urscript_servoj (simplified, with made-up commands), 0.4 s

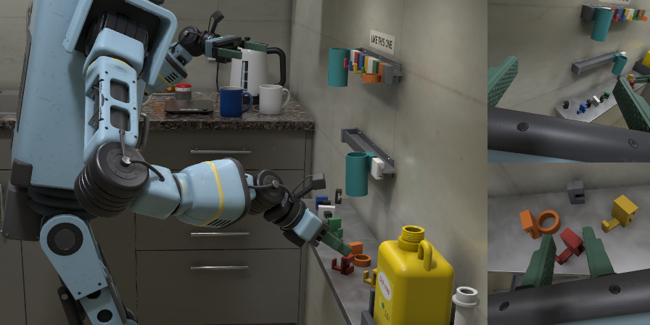R joints -12 54 -3 115 12 -34 -136, 422 -432 59, 81 -2 -58, -2 -100 0, 32. L joints 21 39 13 121 -82 58 -40, 456 264 370, 59 -80 -7, -80 -59 -9, 110. Torso joints 503. Base. Camera -166 -1626 572, 30 92 -25, 95 -30 2
right: servoj([-0.2083, 0.9383, -0.0534, 2.0023, 0.2046, -0.5853, -2.3665])
right: rq_move(180)
left: servoj([0.3629, 0.6752, 0.2251, 2.1131, -1.4355, 1.0108, -0.7034])
left: rq_move(0)
set_torso([0.503])
set_base([0.000, 0.000, 0.0000])

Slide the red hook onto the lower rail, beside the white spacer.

right: servoj([-0.1035, 0.6446, -0.0430, 2.0708, -0.0702, -0.9362, -2.2855])
left: servoj([0.3670, 0.6773, 0.2265, 2.1161, -1.4351, 1.0103, -0.6995])
set_torso([0.502])
set_base([0.000, 0.000, 0.0003])
